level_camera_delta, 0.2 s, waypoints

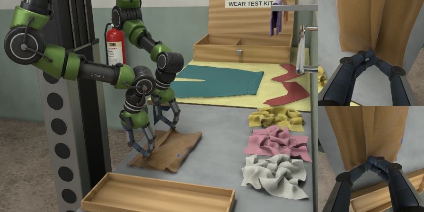R -68 555 1127, 28 96 -10, 90 -29 -31, 0, tips 0 -7 145, 12 3 147, -12 4 146. L 22 556 1353, 28 96 -9, -90 29 32, 0, tips 0 5 143, 12 -2 146, -12 1 145. Base. Camera 1405, -2 34 94, 100 5 0

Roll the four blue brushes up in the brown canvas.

R503515498505499512500t500522488i500483491m500483491 L506516497504499513500t500481489i500516492m500514492 B500500500
